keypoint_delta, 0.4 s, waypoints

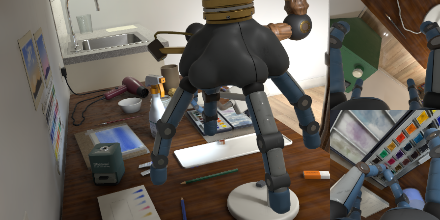R 86 491 1330, 0 100 0, -98 0 -19, 0, tips 0 -10 177, 117 0 176, 0 7 177, -116 0 177. L 69 237 448, 0 100 0, -23 0 97, 195, tips 0 110 179, 110 0 179, 0 -110 179, -110 0 179. Base. Camera 526, -4 34 94, 99 12 0

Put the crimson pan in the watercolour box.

R500500500506500501494500499t500493501i520500489m500509500r480500489 L500501500499499499499499499 B500500500
